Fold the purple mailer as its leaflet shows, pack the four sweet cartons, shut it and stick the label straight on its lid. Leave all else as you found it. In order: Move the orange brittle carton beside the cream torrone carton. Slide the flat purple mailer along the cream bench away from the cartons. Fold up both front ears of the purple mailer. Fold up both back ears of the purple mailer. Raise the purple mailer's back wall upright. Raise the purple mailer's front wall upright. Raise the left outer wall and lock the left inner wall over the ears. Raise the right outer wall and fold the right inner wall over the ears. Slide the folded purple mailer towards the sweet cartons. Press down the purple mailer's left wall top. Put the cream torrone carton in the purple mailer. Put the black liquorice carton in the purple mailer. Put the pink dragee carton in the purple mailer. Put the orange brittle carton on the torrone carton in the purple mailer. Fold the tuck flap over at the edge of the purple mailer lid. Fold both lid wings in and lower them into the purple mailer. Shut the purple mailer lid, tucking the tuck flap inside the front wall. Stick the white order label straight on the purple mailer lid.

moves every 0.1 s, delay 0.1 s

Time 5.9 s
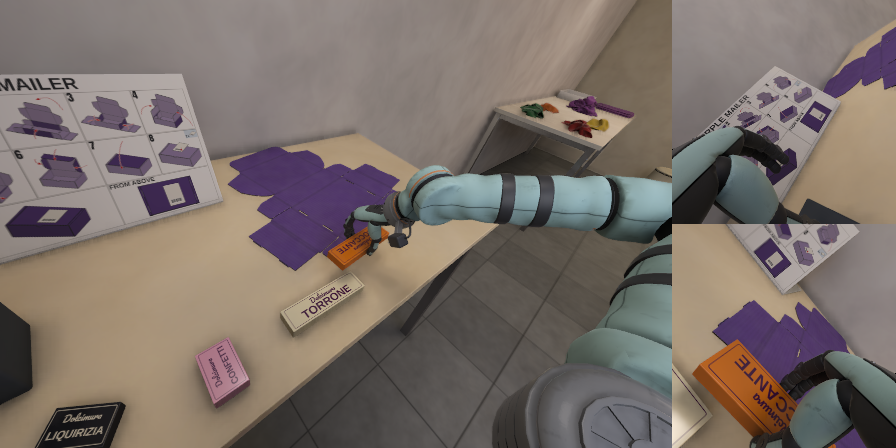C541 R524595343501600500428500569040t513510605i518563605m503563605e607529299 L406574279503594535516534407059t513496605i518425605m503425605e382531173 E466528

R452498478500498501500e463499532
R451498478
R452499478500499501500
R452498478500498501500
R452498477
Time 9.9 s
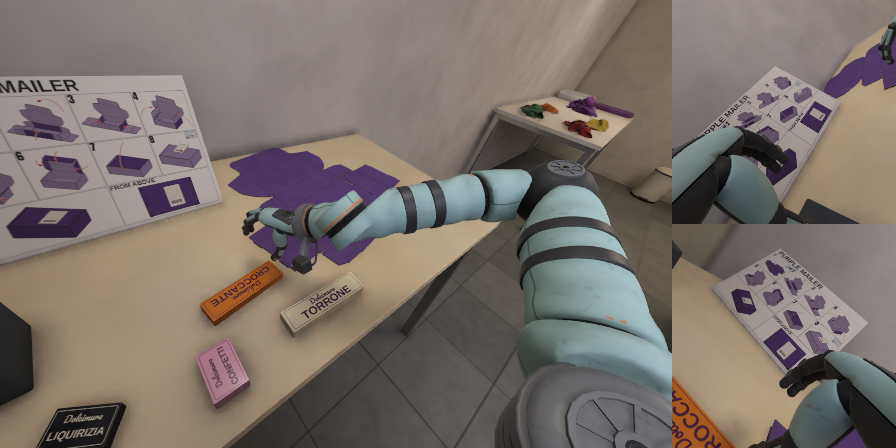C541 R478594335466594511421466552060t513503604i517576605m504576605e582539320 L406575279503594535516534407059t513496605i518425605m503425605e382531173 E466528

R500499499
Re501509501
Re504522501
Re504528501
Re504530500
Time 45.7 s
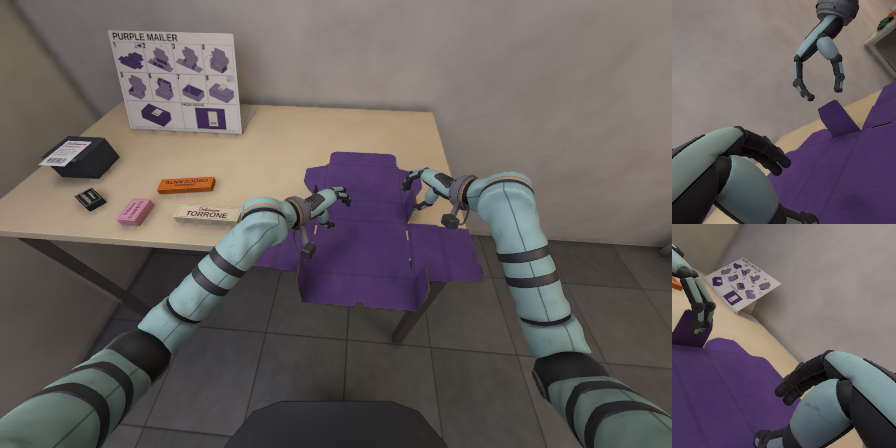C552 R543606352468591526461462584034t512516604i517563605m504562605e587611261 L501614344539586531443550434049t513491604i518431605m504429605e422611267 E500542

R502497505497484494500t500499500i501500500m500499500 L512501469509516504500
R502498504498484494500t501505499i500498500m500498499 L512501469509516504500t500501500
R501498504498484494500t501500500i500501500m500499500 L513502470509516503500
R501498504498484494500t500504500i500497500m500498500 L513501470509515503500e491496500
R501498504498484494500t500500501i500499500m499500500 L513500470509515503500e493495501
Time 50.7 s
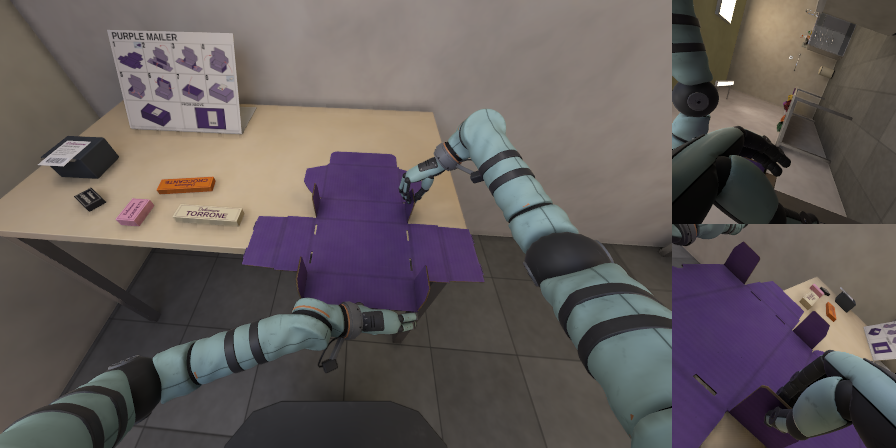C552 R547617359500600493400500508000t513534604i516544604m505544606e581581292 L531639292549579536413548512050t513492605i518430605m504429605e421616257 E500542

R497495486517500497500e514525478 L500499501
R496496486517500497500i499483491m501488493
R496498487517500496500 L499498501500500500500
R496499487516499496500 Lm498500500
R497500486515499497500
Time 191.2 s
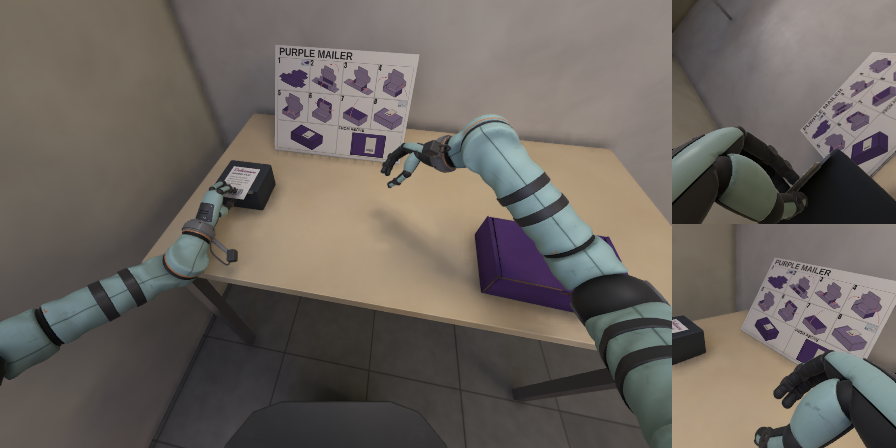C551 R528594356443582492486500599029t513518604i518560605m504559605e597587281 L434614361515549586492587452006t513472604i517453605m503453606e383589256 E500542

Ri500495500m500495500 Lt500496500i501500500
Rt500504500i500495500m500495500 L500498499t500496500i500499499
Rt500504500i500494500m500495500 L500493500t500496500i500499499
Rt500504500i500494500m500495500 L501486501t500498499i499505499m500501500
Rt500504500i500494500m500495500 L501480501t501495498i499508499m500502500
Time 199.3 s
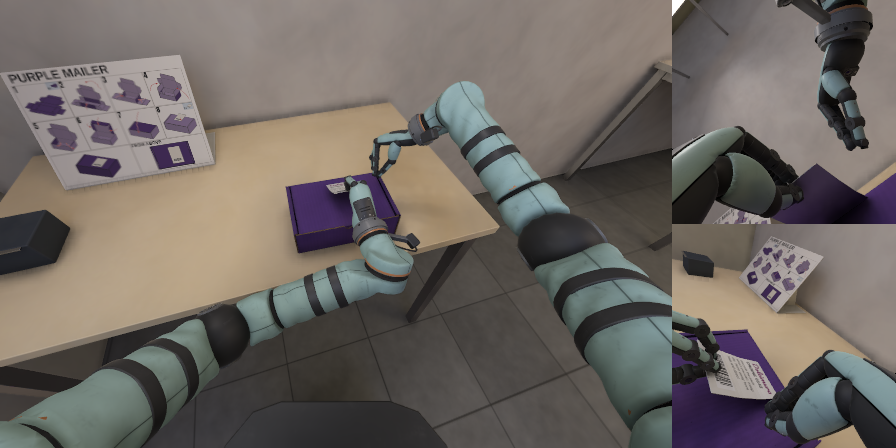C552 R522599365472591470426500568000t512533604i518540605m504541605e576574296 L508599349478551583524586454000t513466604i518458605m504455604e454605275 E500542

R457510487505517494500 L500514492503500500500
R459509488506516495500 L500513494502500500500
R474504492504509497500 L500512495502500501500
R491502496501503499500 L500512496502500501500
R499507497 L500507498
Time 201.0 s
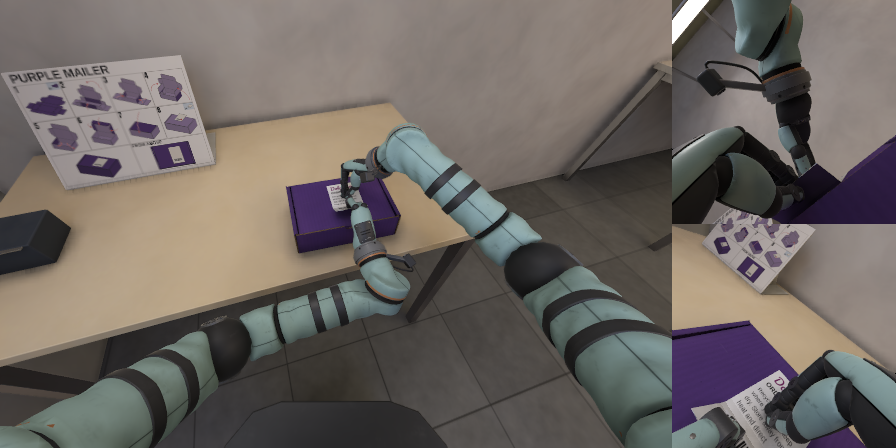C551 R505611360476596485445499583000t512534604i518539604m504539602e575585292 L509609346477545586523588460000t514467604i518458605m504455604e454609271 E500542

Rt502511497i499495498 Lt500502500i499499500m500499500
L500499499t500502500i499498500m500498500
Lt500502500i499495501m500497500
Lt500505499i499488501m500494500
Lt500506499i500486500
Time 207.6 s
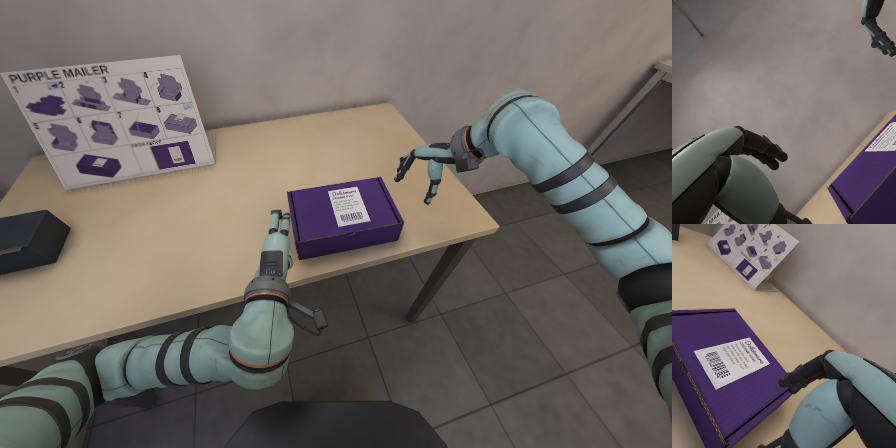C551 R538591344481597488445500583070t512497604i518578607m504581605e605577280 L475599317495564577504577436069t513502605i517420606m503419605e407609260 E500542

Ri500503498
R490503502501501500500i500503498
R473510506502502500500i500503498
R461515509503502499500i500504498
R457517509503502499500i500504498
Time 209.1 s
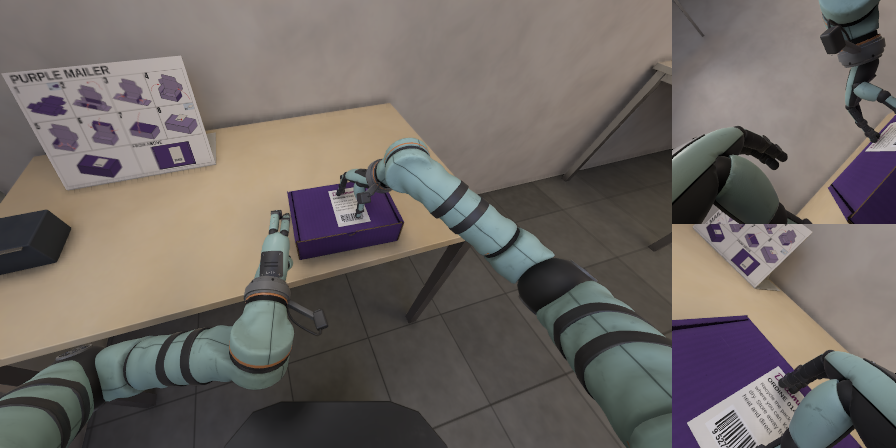C551 R507611353482598497450494587068t512499604i518578607m504581605e581589288 L476599317496564577504577436070t513502605i517420606m503419605e407609261 E500542

Ri500504498
hold
Ri500503498
Ri500503498
Rt500503501i500506498m500498500
R500508500498500499500t500507501i500503499m500497500
R500507500495499497500t500508501
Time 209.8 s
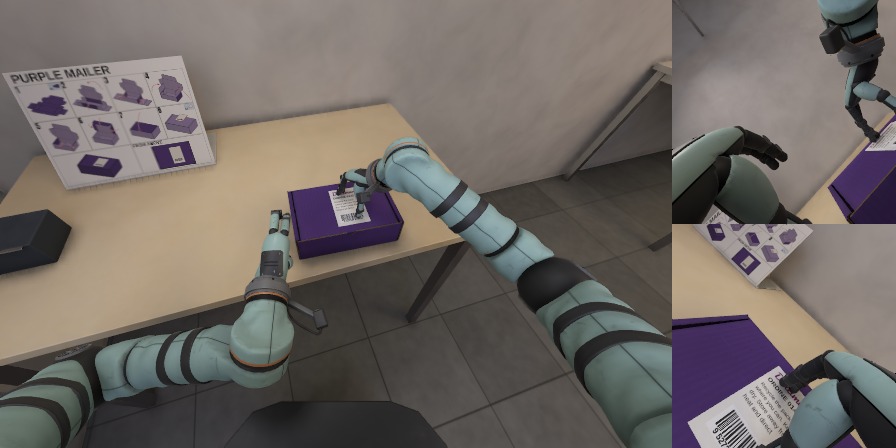C551 R507611353482598497450494587069t512498604i517579607m504581605e581589289 L476599318496564577504577436070t513502605i517420606m503419605e407609261 E500542

R500506500495499498500t500509501m500496501
R500506499496499499500i500502500
R501500498499500500500t500493499i500501498m499498502
R501490497501500501500t500492499i500500498
R505480497502500502500i500502498m499499502
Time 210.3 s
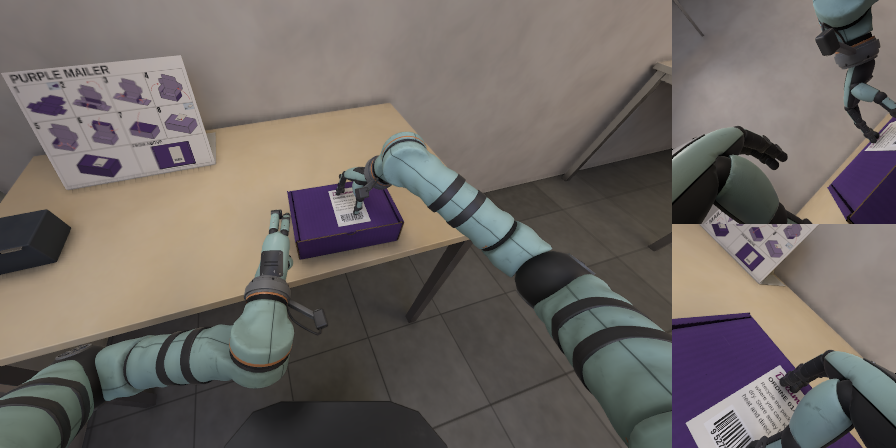C551 R507611353484599493449498586061t513506605i517580607m504581603e580587290 L476599318496564577504577436070t513502605i517420606m503419605e407609261 E500542

R513475496i500502499m500501501
R523477494500499501500
R534479493498498501500
R541481493497498501500
R542482494497498501500
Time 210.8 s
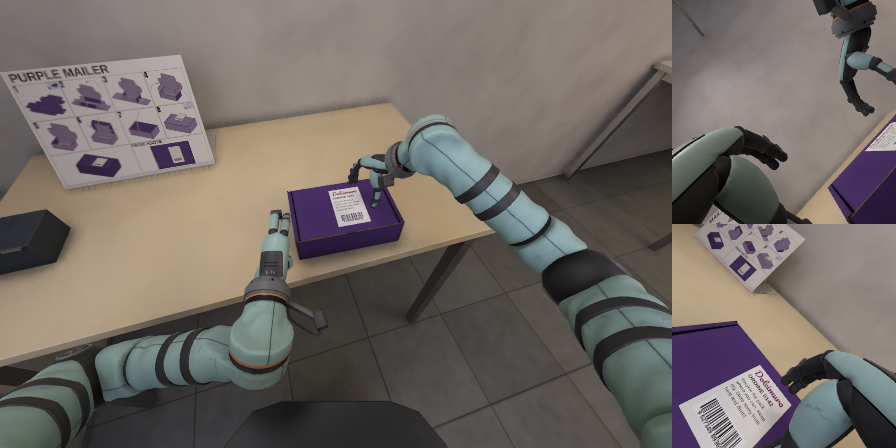C551 R517600351482598494449495586070t512498604i517581605m503581606e589583288 L476599317496564577504577436070t513502605i517420606m503419605e407609260 E500542

R542482493497497500500
R542482493496497500500
R532485494e516492492
R515492497e505498497
hold
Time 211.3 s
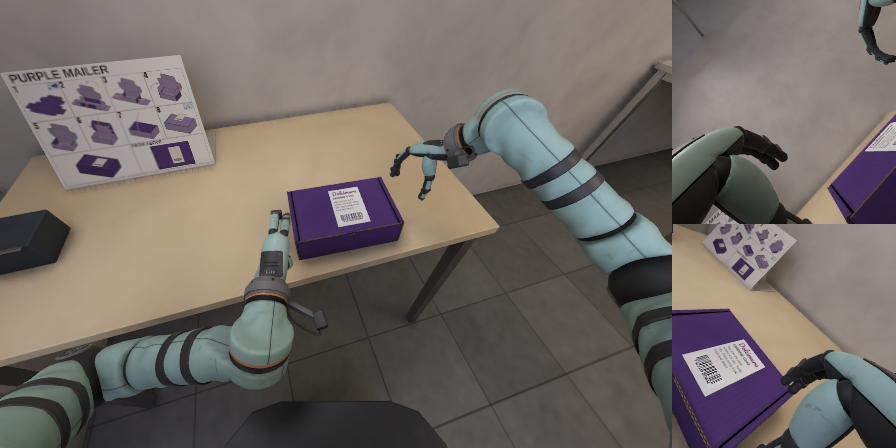C551 R538591348481597488445499584070t512498604i517581605m503581606e603577282 L475599317496564577504577436070t513502605i517420606m503419605e406609260 E500542

hold
hold
hold
hold
hold
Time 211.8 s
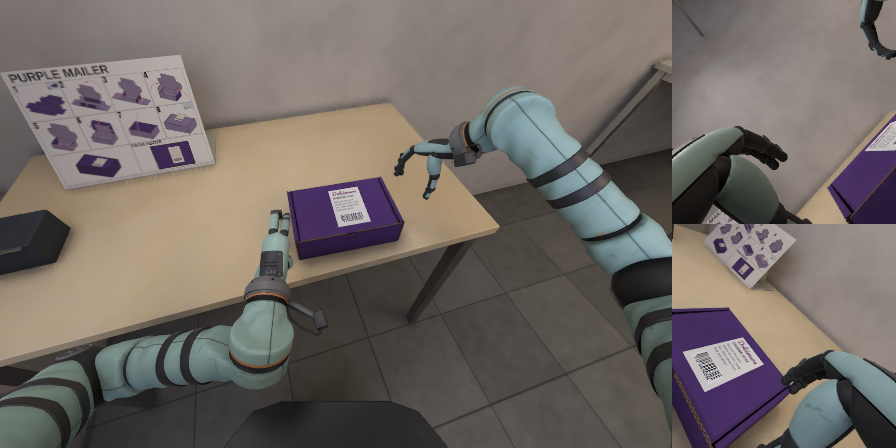C551 R539591348481597488445500584070t512498604i517581605m503581606e604577282 L475599317495564577504577436070t513502605i517420606m503419605e407609260 E500542

hold
hold
hold
hold
hold
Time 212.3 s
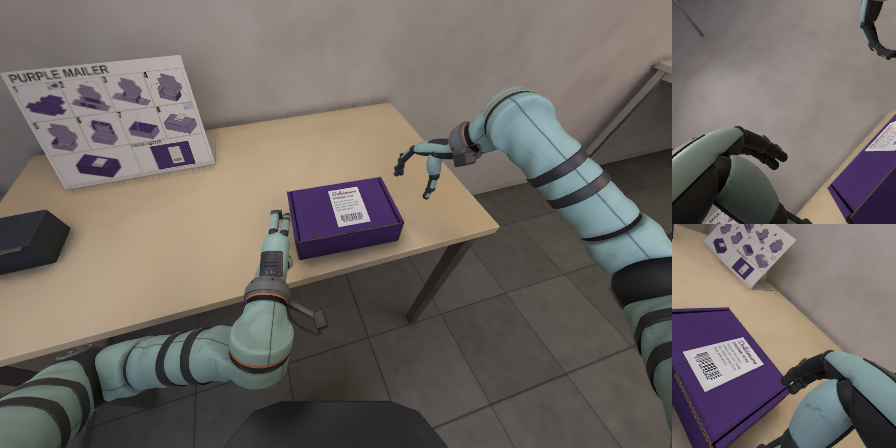C551 R539591348481597488445500584070t512498604i517581605m503581606e604577282 L475599317495564577504577436070t513502605i517420606m503419605e407609260 E500542

done
